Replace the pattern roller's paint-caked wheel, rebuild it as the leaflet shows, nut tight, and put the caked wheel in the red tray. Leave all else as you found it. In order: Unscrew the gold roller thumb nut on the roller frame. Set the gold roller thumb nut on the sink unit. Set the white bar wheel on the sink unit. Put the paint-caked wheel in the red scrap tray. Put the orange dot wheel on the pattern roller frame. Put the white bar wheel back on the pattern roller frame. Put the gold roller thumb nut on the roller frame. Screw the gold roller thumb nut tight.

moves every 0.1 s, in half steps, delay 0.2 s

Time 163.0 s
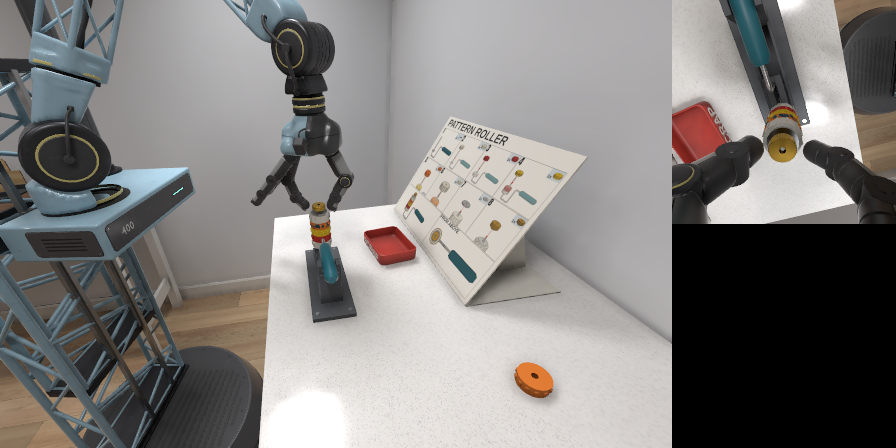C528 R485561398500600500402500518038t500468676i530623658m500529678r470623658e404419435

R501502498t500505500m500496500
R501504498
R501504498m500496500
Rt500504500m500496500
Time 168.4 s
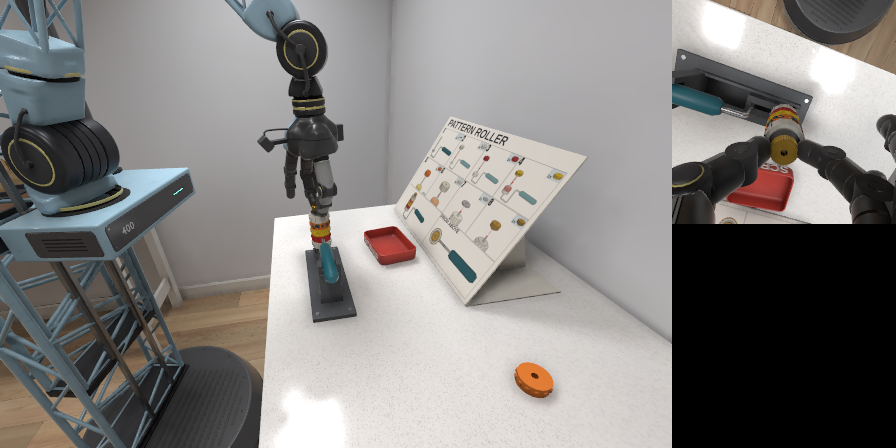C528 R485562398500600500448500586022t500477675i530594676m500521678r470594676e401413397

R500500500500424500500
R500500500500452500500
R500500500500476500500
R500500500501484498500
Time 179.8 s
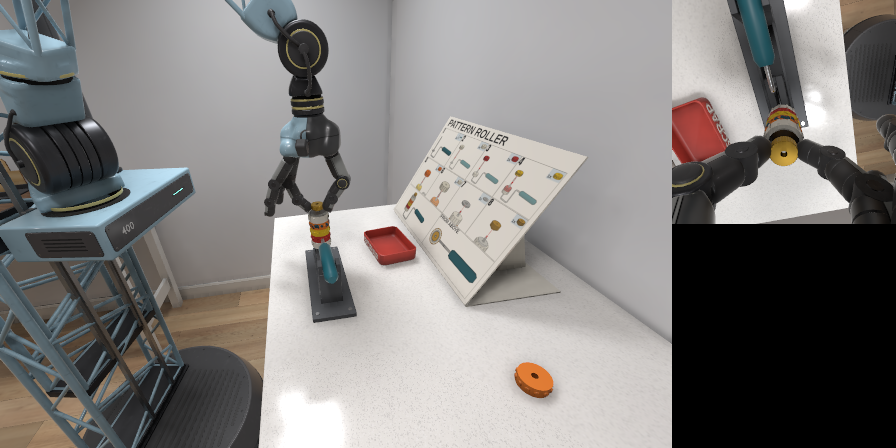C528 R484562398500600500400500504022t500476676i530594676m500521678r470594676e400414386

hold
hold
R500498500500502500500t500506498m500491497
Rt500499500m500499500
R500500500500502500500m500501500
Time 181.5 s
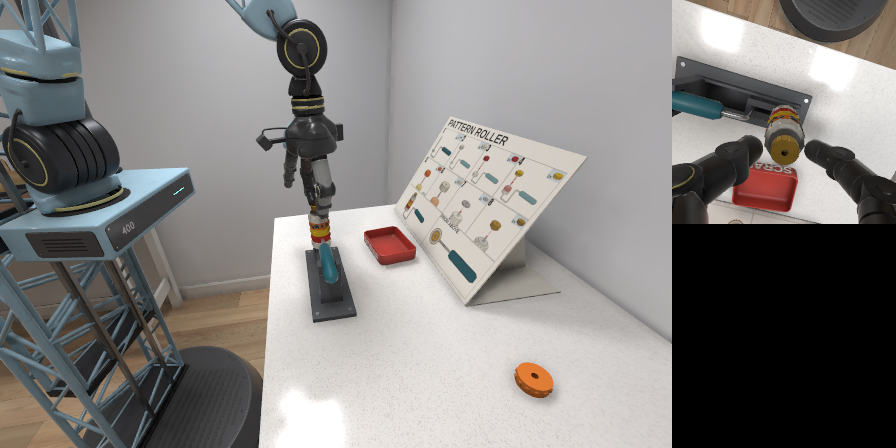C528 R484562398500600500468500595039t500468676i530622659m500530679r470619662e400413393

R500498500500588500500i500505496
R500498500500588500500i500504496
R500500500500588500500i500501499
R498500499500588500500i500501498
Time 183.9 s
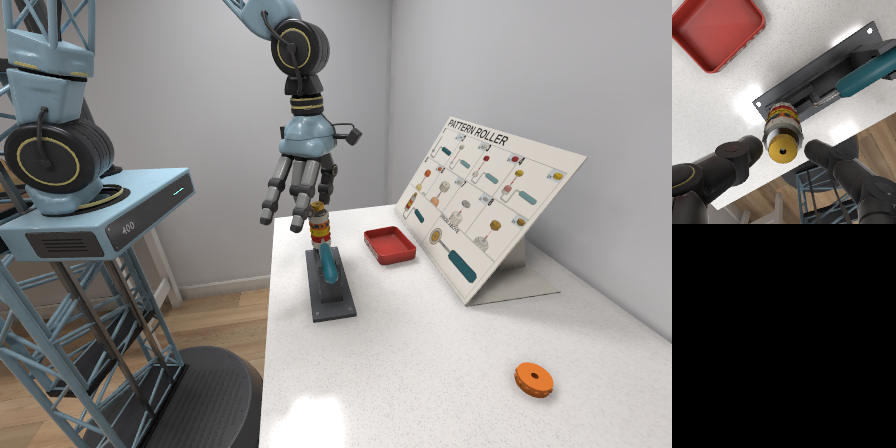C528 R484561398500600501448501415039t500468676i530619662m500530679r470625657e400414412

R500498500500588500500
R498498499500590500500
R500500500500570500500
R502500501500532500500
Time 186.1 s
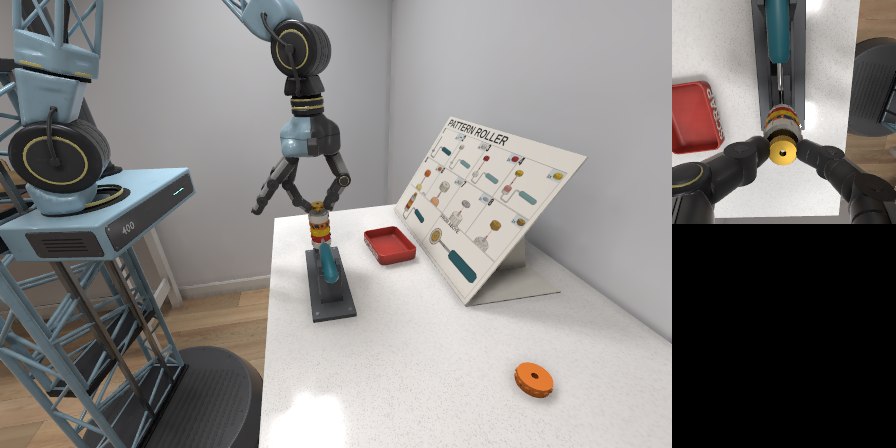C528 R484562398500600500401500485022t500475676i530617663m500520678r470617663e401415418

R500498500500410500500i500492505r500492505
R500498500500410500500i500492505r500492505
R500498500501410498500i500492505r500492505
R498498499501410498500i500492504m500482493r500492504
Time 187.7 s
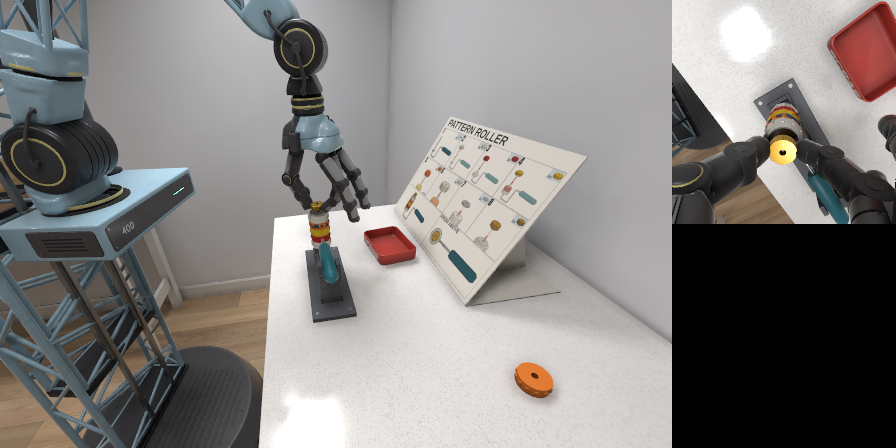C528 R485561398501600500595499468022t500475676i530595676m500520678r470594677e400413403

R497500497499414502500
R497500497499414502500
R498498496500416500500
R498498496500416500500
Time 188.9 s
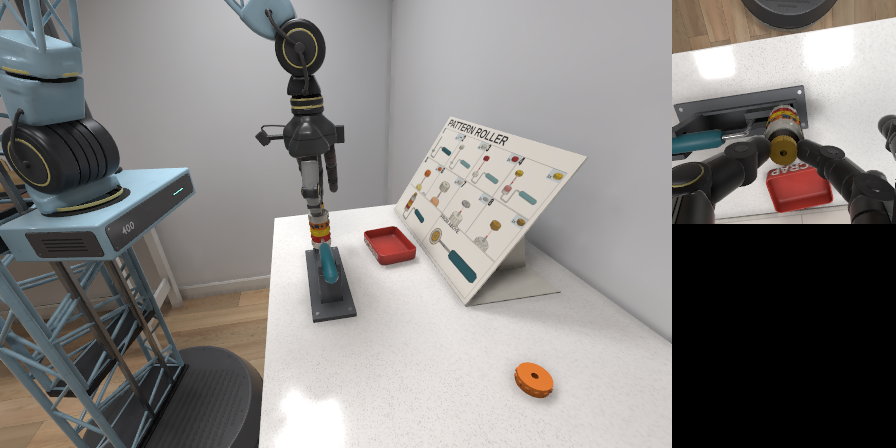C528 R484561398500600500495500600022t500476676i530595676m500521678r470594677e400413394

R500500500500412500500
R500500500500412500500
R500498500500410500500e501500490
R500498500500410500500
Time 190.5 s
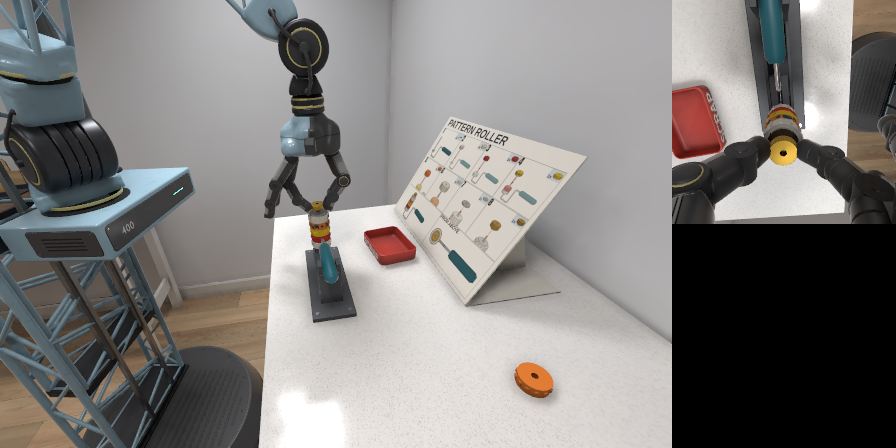C528 R484561398500600500400500497022t500476676i530595676m500521678r470594677e400414385

R500500500500538500500t500499500m500501500
R500500500500570500500
R500500500500586500500t500497500m500503500
R500498500500590500500t500493500i500511494m500508500r500511494
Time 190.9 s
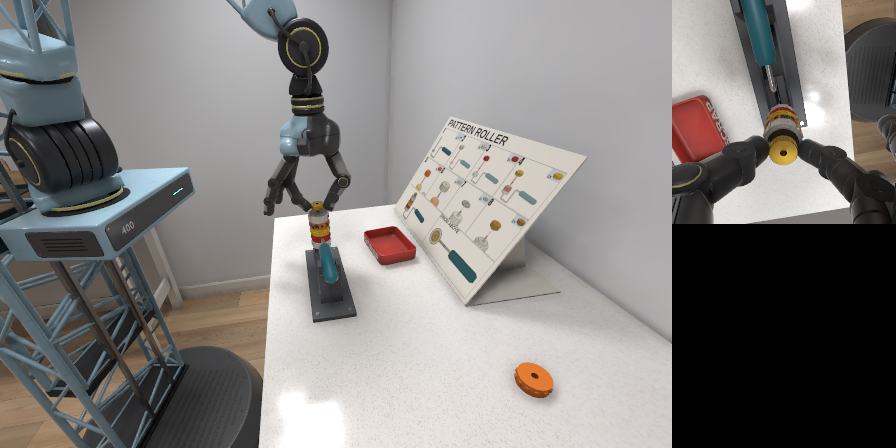C528 R484561398500600500401500516026t500474676i530595676m500523679r470594677e400414386

R500498500500590500500i500517491r500517491
R499500502500588500500t500497500i500517490m500504500r500520488
R500500500499588502500i500516490r500516489
R500500500499590502500i500513490r500514489
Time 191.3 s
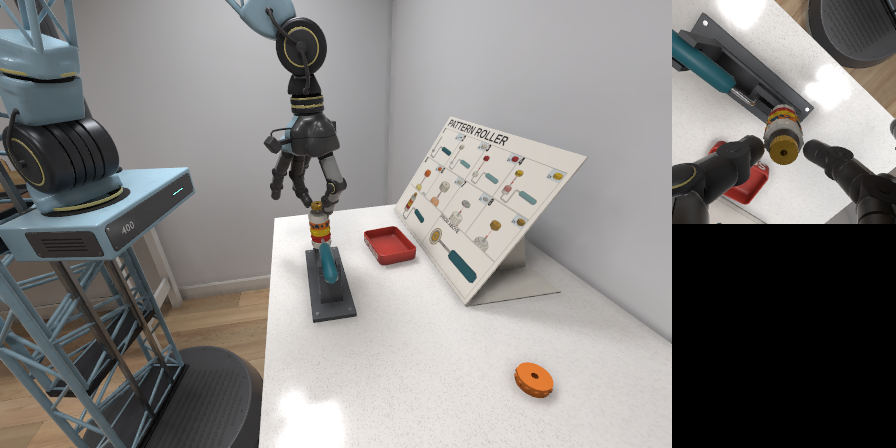C528 R484561398500600501432500574038t500468676i530607670m500530679r470606671e400413390

R500500500500590500500i500510492r500510492
R498500499500588500500
R498500499500588500500i500505496r500503498
R500500500500588500500r500502499
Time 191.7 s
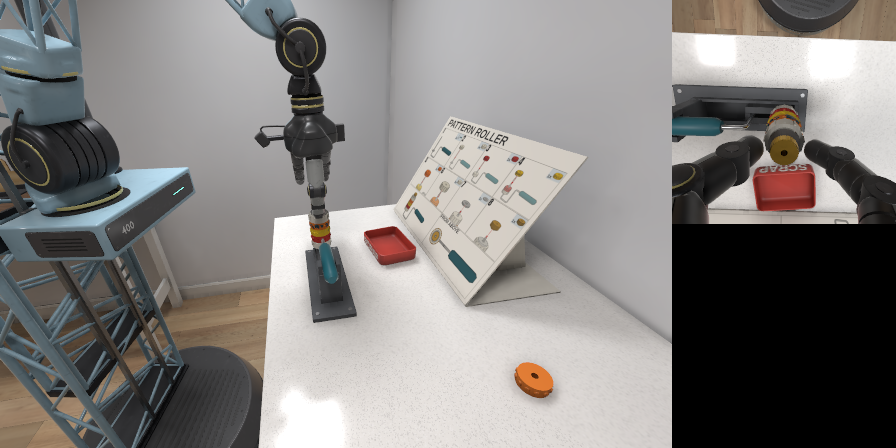C528 R484561398500600500493500600038t500468676i530620661m500530679r470622659e400413394

R500498500500588500500i500504496
R500498500500590500500
R500500500499590502500
R500500500499588502500
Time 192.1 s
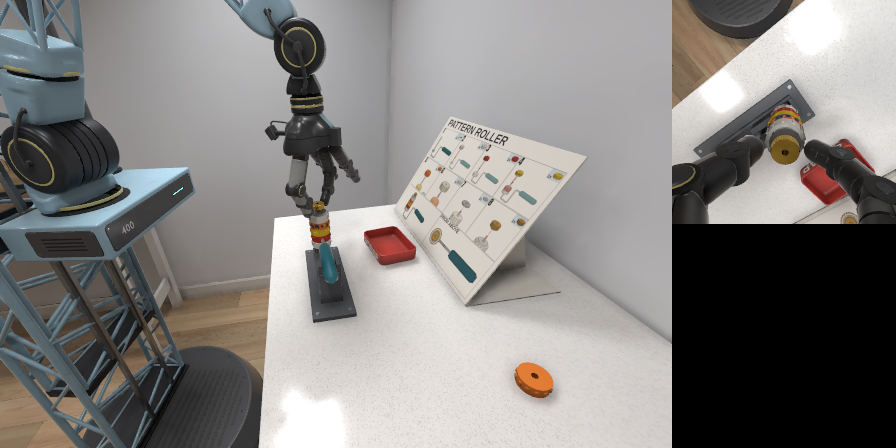C528 R484561398500600500556500583038t500468676i530624658m500530679r470625657e400413397

R500500500500586500500
R500498500500584500500
R500498500500584500500
R500500500500586500500
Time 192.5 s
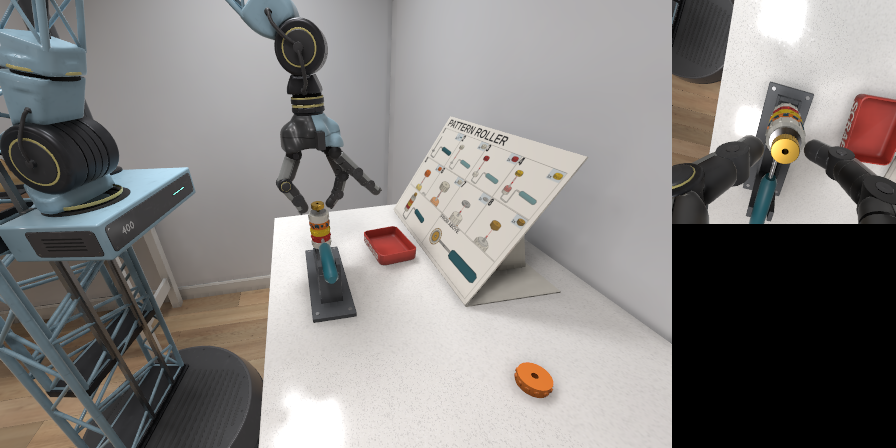C528 R484561398500600500595500531038t500468676i530625657m500530679r470624658e400413400

R500500500500586500500
R500500500500584500500
R500500500500584500500
R500500500500586500500
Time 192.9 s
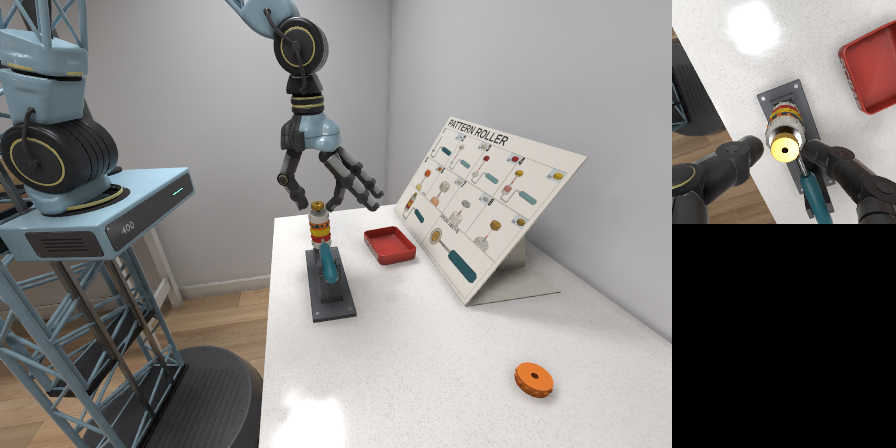C528 R484561398500600500595500468038t500468676i530625657m500530679r470624658e400413403

R500500500500588500500
R500500500500590500500
R500500500500590500500
R500500500500588500500
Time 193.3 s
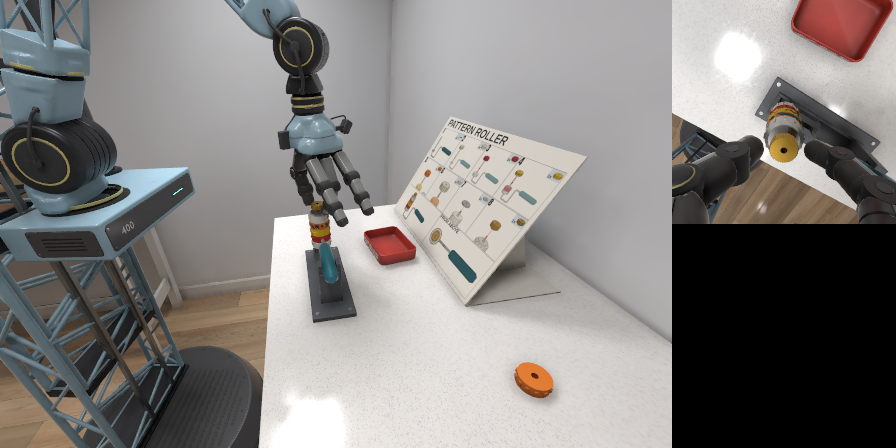C528 R484561398500600500556500417038t500468676i530625657m500530679r470624658e400413406

R500500500499588502500
R500500500499588502500
R500498500498588499500
R500498500498588499500
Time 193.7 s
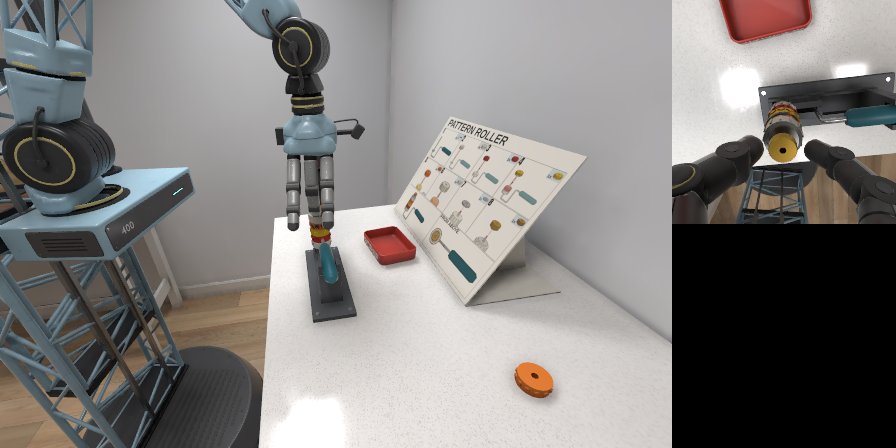C528 R484561398500600500492500400038t500468676i530625657m500530679r470624658e401413409

R500500500500590500500
R500502500500590500500
R500500500500588500500
R499498502500588500500
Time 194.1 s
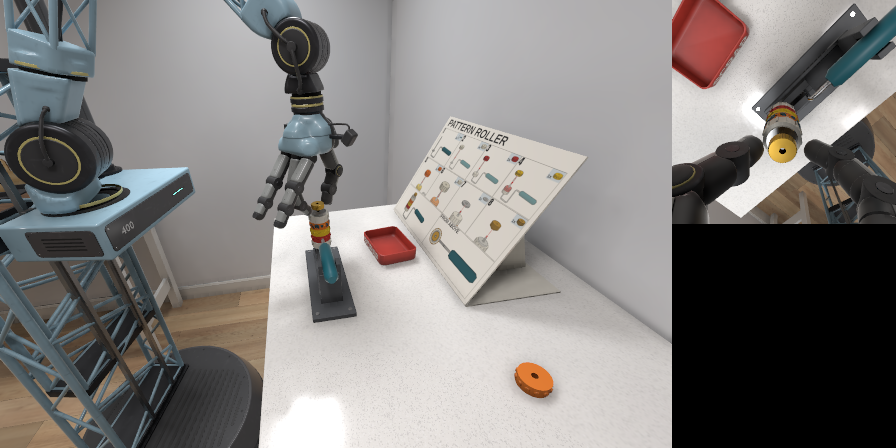C528 R484561398500600500432500427038t500468676i530625657m500530679r470624658e401413413

R500498500500588500500
R500500500500578500500
R500500500500544500500
hold
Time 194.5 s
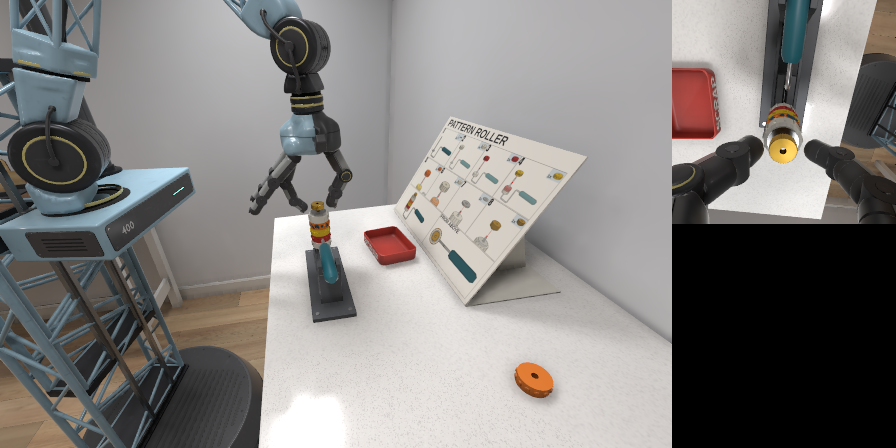C528 R484561398500600500401500484038t500468676i530625657m500530679r470624658e401414417

hold
Rt500501500m500498500
R498500499500500500500t500505500m500495500
Rm500494500
Rt500505500m500494500
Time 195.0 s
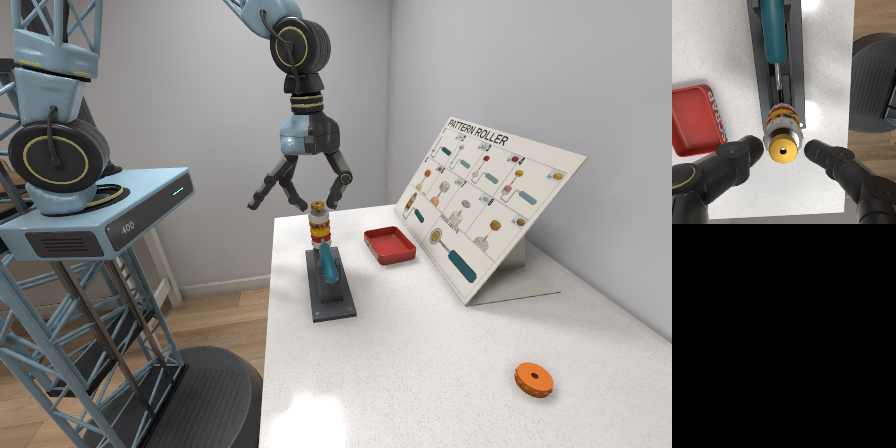C528 R484561398500600500400500496038t500468676i530625657m500530679r470624658e401414419

Rt500505500m500494500
Rt500505500m500494500
Rt500502500m500494500
Rt500503499i500499501m500494498
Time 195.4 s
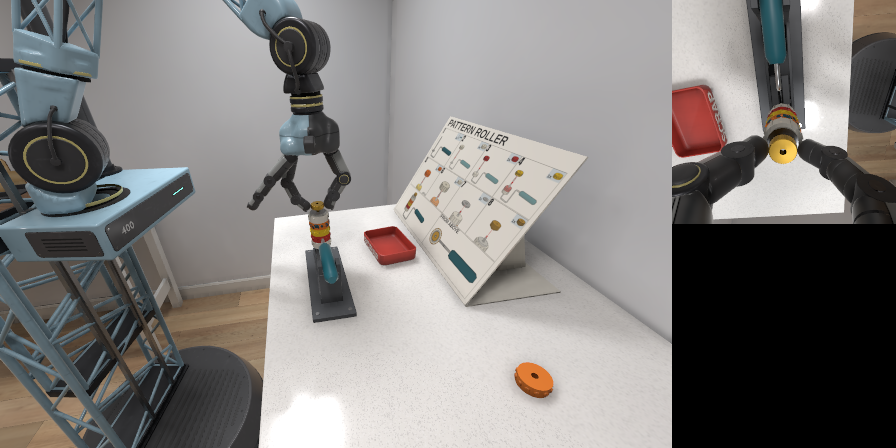C528 R484561398500600500400500496026t500474676i530625657m500523679r470624658e401414419

Rt500508497i500494505m500487495r500497503
Rt500512496i500493506m500482492r500492506
Ri500492506r500490508
R500500500500474500500t500513496i500492506m500482493
R500500500500438500500i500492506r500492506
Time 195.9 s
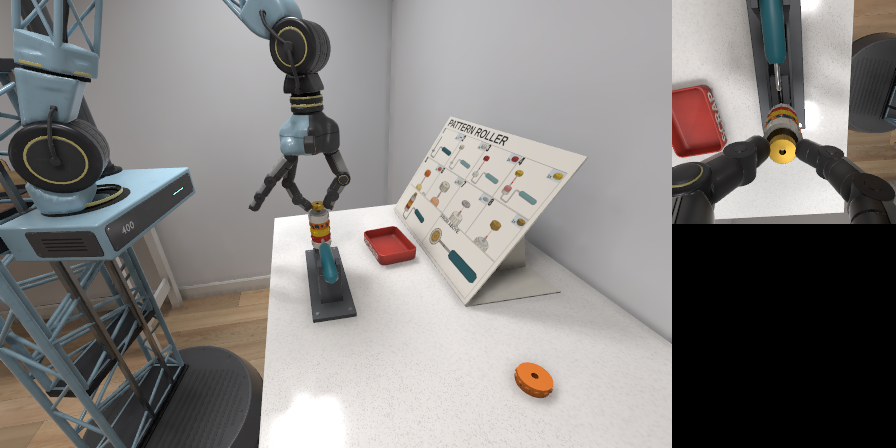C528 R484561398500600500400500496022t500475676i530620660m500520678r470621661e401414419

R500500500500416500500i500492505r500492505
R500500500500410500500i500492505r500492505
R500500500500410500500i500492505r500492505
R500500500500412500500i500492505r500492505
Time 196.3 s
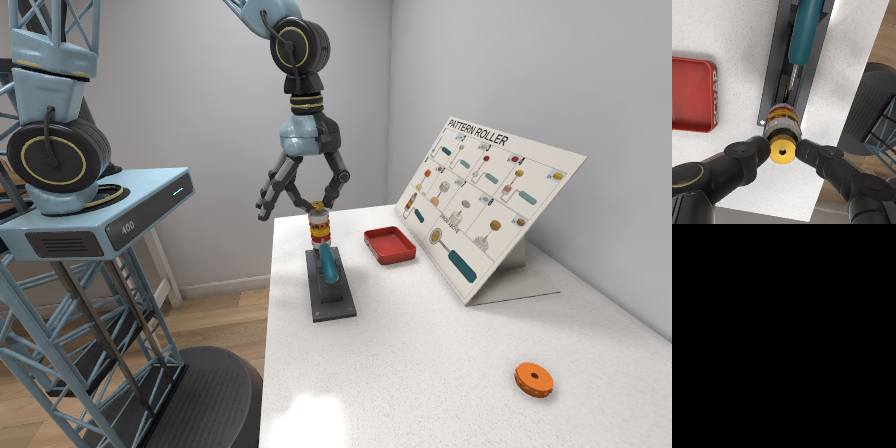C528 R484561398500600500409500459021t500475676i530611667m500520678r470610668e401414416

R500500500500412500500i500492505r500493504
R500500500500412500500i500491504r500496502
R500500500500412500500
R500500500500412500500i500495502r500498501
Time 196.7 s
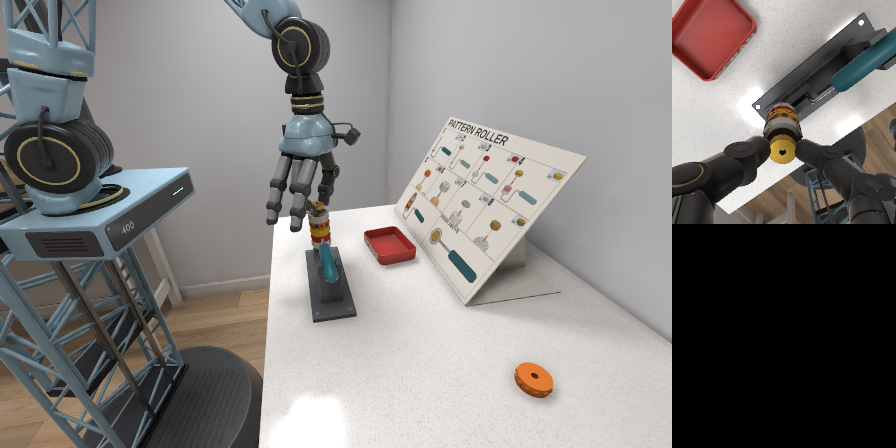C528 R484561398500600500454500411021t500475676i530602673m500520678r470601674e401413412

R497500500500412500500
R497500500500412500500
R498500499500410500500
R498500499502410501500
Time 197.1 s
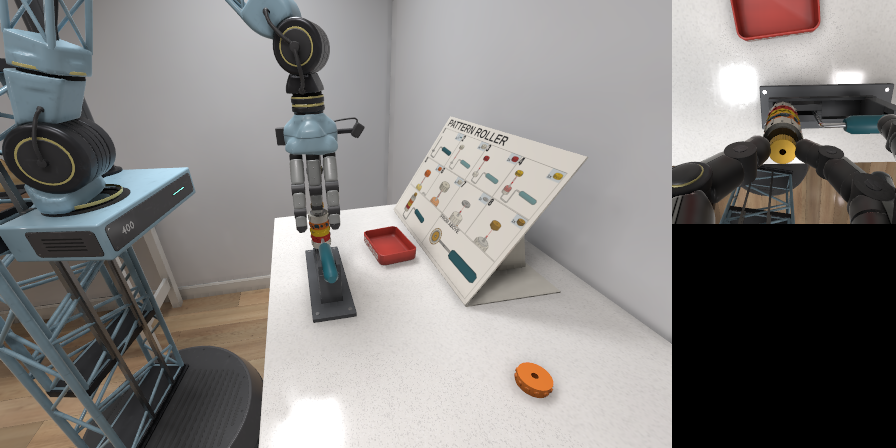C528 R484561398500600500518500402021t500475676i530595676m500520678r470599675e400413409

R498500499502412501500
R498500499500412500500
R498500499500412500500
R497500497500412500500
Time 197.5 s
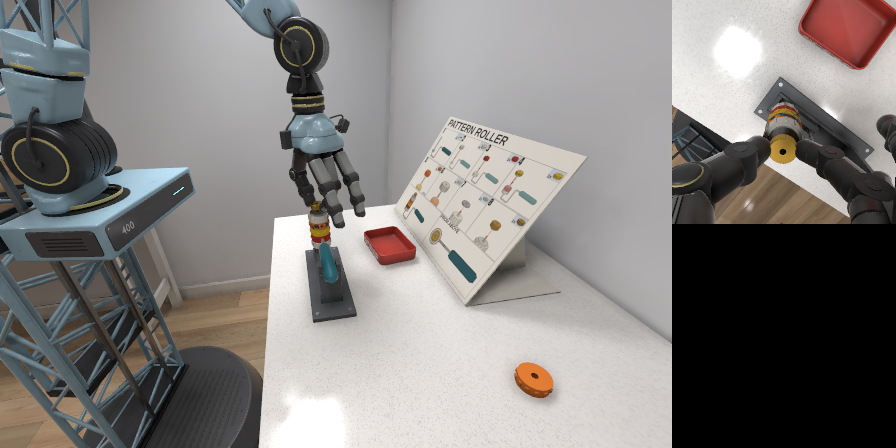C528 R485561398500600500575500434021t500476676i530594676m500520678r470598675e400413405

R497500497502412501500
R497500497502412501500
R498500499500412500500
R498500499500412500500
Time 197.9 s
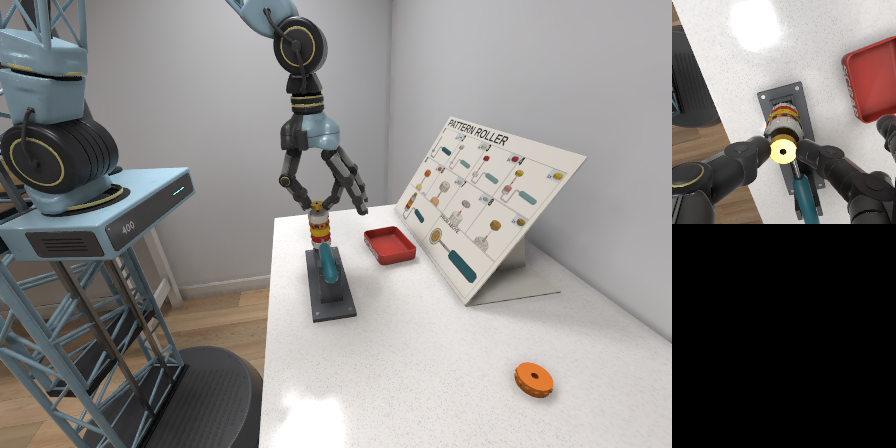C528 R484561398500600500600500494021t500476676i530594676m500521678r470598675e400413402

R497500497500410500500
R500500497500410500500
R500500497499412502500
R500500497499412502500
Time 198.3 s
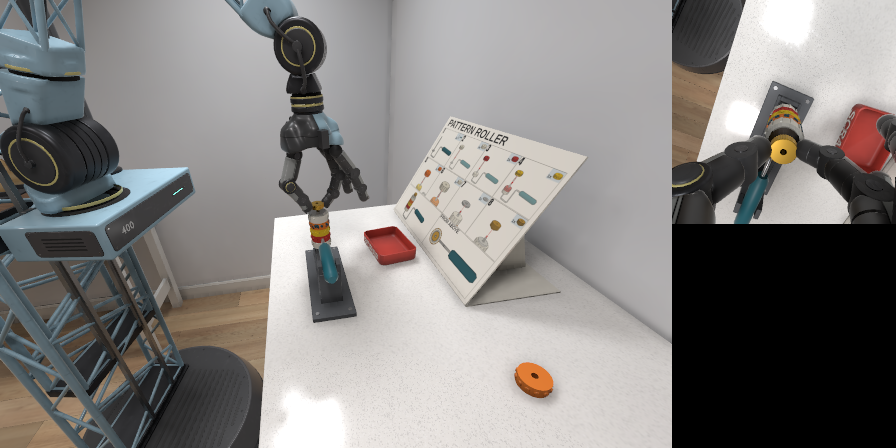C528 R484561398501600500582499557021t500476676i530594676m500521678r470598675e399413399

R500500497500412500500
R500500497500412500500
R500500497500412500500
R500502497500412500500
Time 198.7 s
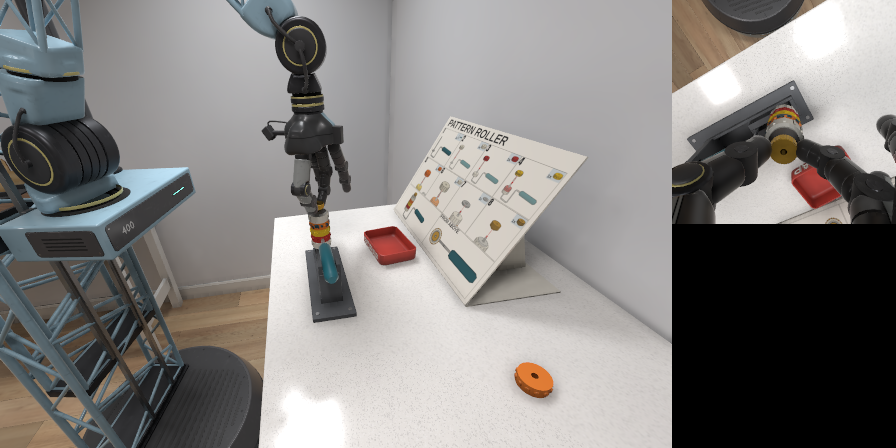C528 R484561398500600500529500596021t500476676i530594676m500521678r470598675e399413396

R498500499500412500500
R500500500500412500500
R501502498500410500500
R500502500500410500500
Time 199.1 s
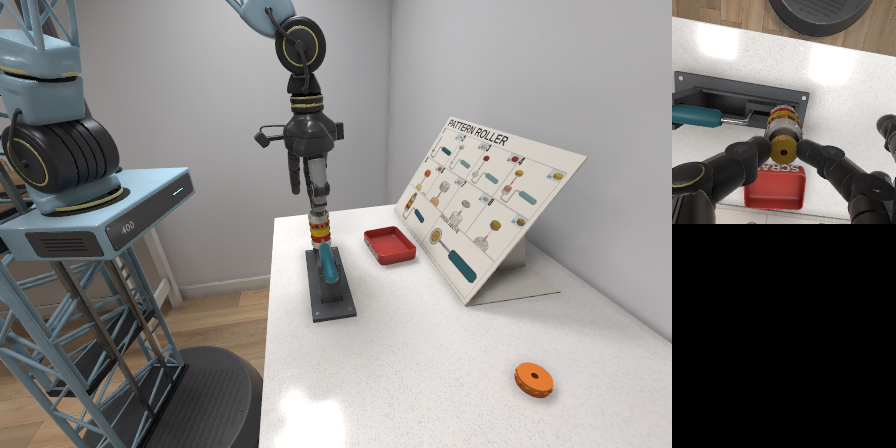C528 R484561398500600500464500593021t500476676i530594676m500521678r470598675e399413392

R500500500500412500500
R500500500500414500500
R500502500500432500500
R500502500501458498500
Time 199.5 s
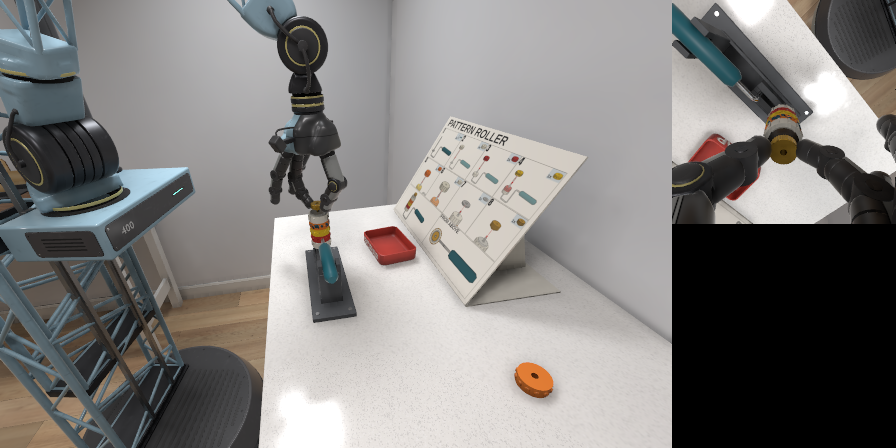C528 R484561398500600500414500551021t500476676i530594676m500521678r470598675e400413389

R500500500501476498500
R500500500500480500500
R500502500500480500500
R500502500500480500500
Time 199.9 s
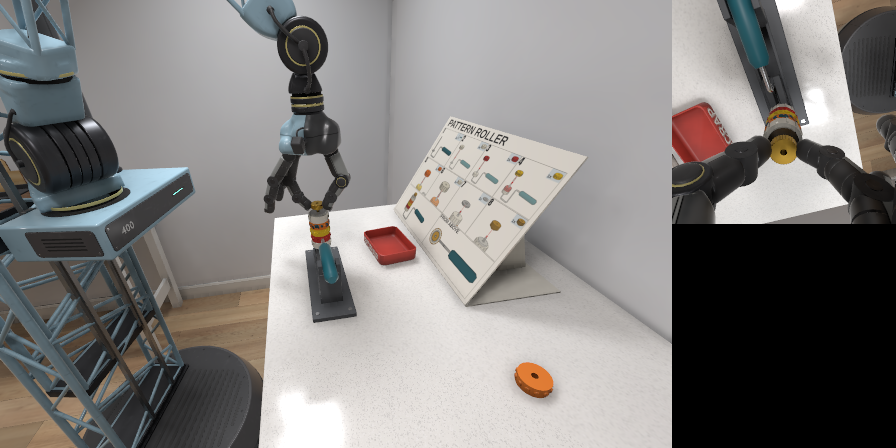C528 R484561398500600500401500516021t500476676i530594676m500521678r470598675e399414386

R497500500500480500500
R499502502500480500500
R500502500500480500500e501506477
R500502500500482500500e502510457
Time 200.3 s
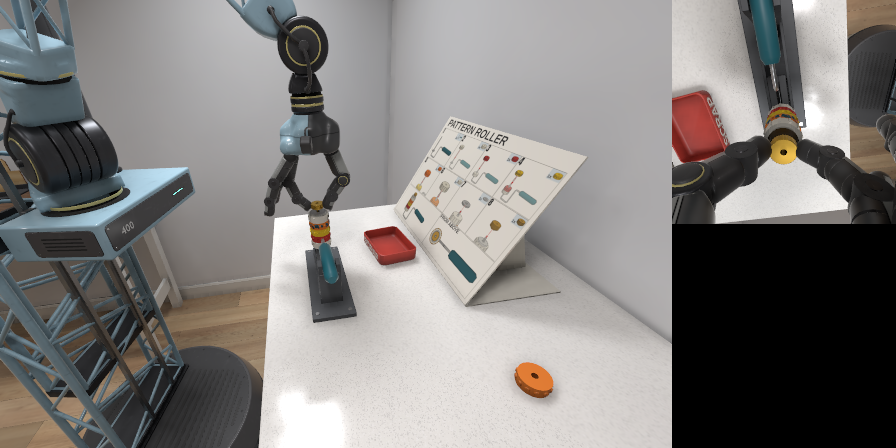C528 R484561398500600500400500501021t500476676i530594676m500521678r470598675e399414385

R498500499500484500500e501510452
R500498500
R500496500e498504480
R499492502e496502483
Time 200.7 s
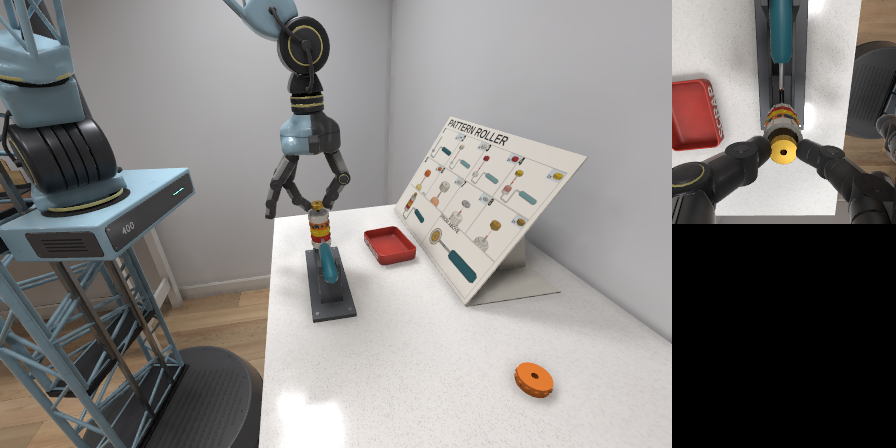C528 R484561398500600500401500487021t500476676i530594676m500521678r470598675e399415378

R498492499e495500488
hold
hold
hold
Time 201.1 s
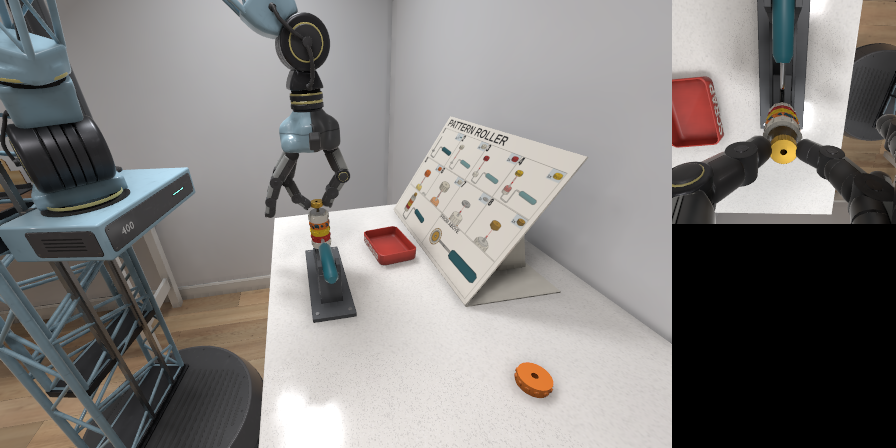C528 R484559398500600500401500486021t500476676i530594676m500521678r470598675e399416375

hold
hold
R500484500e489498494
R502468504e482498487
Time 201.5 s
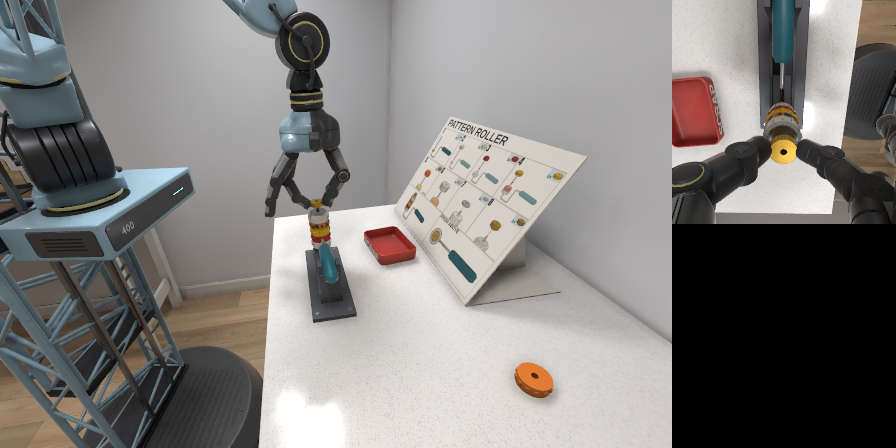C528 R484559398500600500401500486021t500476676i530594676m500521678r470598675e399416375

R505460525500502500500e486500486
R511464553500508500500e500500497
R516480578500516500500
R519498596502522501500
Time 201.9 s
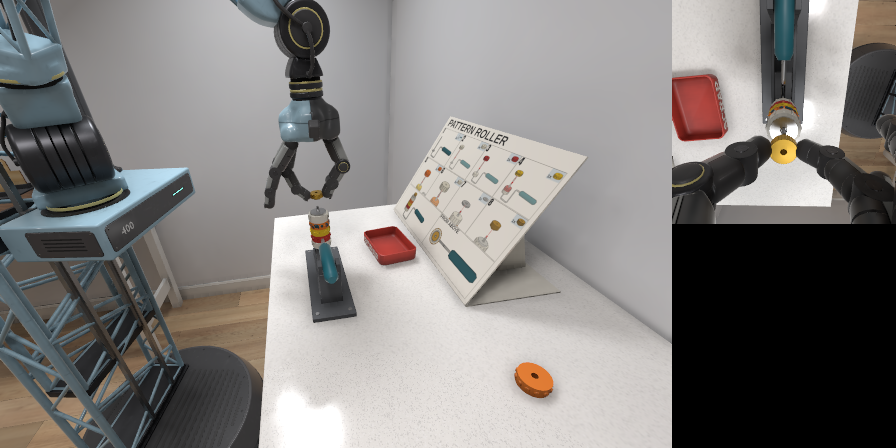C528 R485554400500600500401500487021t500476676i530594676m500521678r470598675e396415373

R519516602502524501500
R519528596500526500500
R513550581500526500500
R512572564500524500500
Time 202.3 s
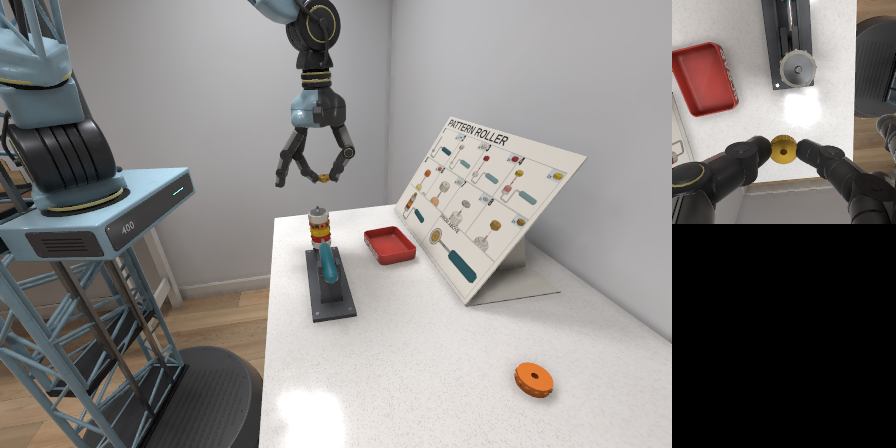C528 R488553419500600500400500502021t500476676i530594676m500521678r470598675e403417377

R509590542501524498500
R505596525501524498500
R500600513501518498500
R499598504501512498500
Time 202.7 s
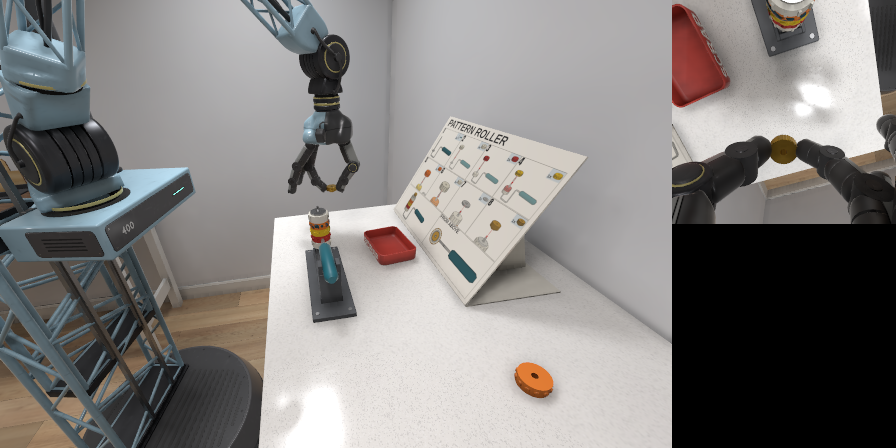C528 R491567433499600500402499521021t500476676i530594676m500521678r470598675e419423382

R500584500
R498564499
R498542499
R500526497
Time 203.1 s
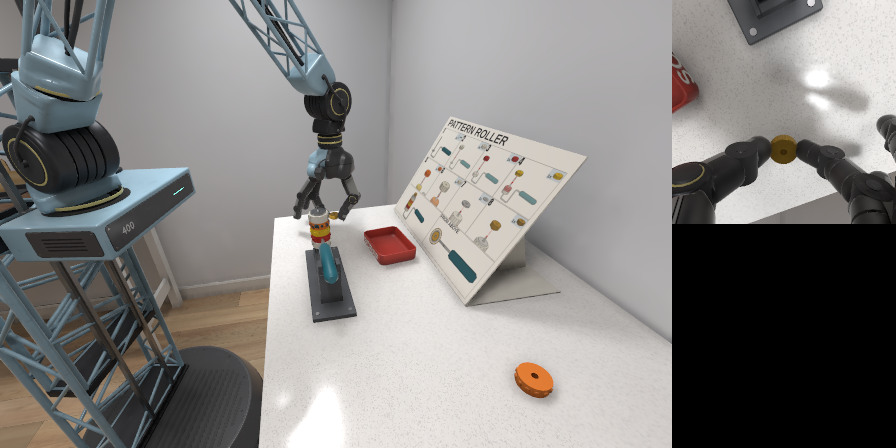C528 R491587435499600500405499530021t500476676i530594676m500521678r470598675e433432385

hold
R498502499
hold
hold
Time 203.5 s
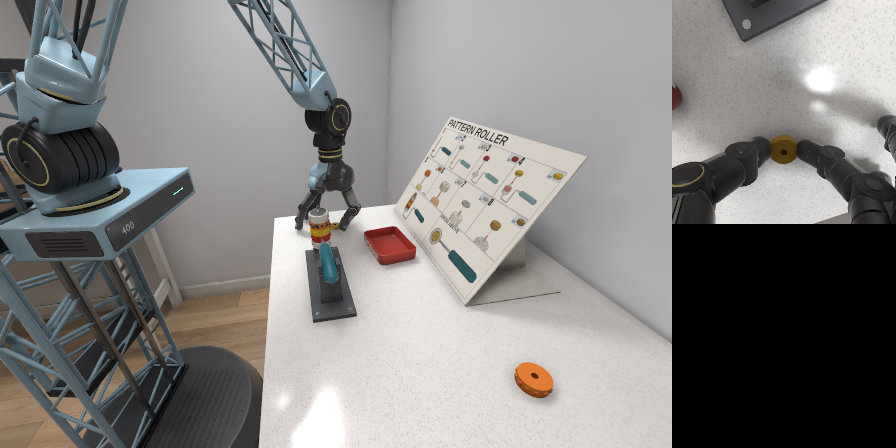C528 R491594435500600500405500530021t500476676i530594676m500521678r470598675e437435386

R500500500
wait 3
Rt500507497m500488496
R501502498500498500500t500501500m500498500
Rt500499500m500501500
hold
Rt500499500m500501500
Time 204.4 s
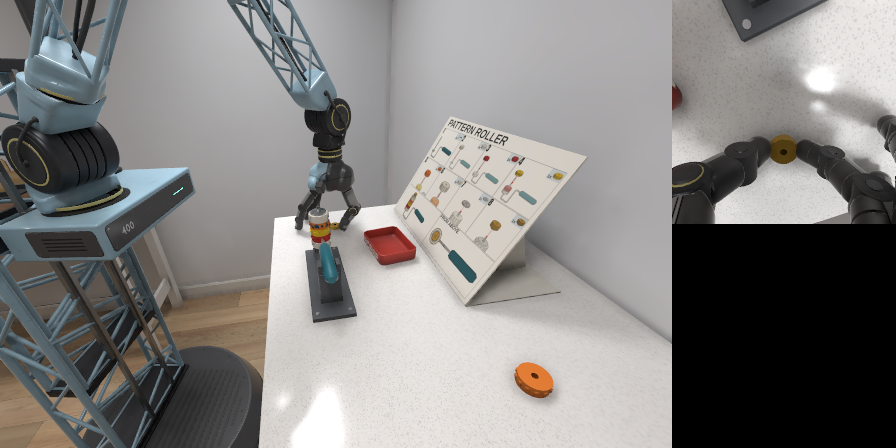C528 R491594435500600500404500530022t500476676i530594676m500521678r470598675e437435386

R500500500t500499500m500501500
R500484500t500495500m500504500
R500464500t500491500i500514493m500509500r500512493
R497436500t500489500i500520489m500511500r500516490
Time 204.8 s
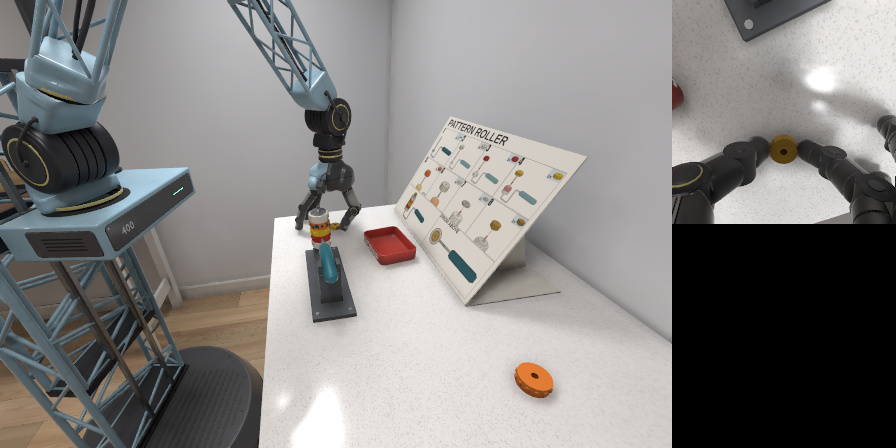C528 R491594435500600500404500529025t500474676i530594676m500523679r470598675e437435386

R498418499500502500500t500489500i500522487m500511500r500516490
R500404497500510500500t500492500i500516489m500508500r500515489
R499402492499518502500i500511491r500512491
R497402479499524502500i500507494r500509493
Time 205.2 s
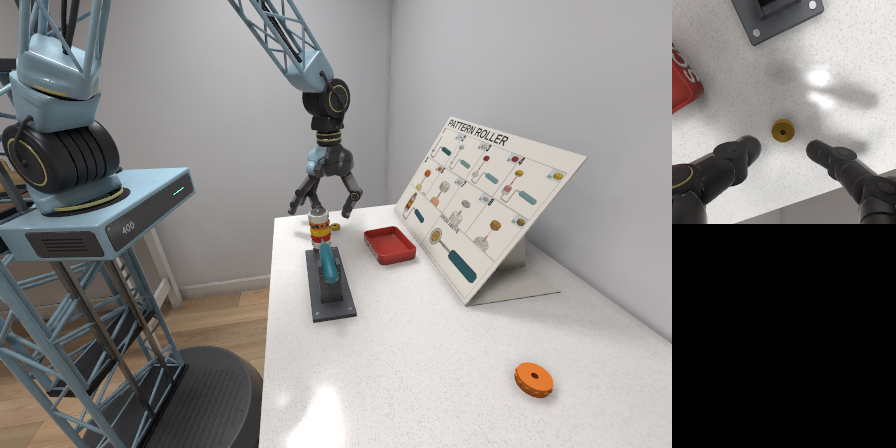C528 R491581435501600500404500530046t500465676i530612667m500533679r470612667e428429385

R494410464502526501500
R489428441502526501500i500503498
R486452420502526501500r500501499
R483476408499524502500
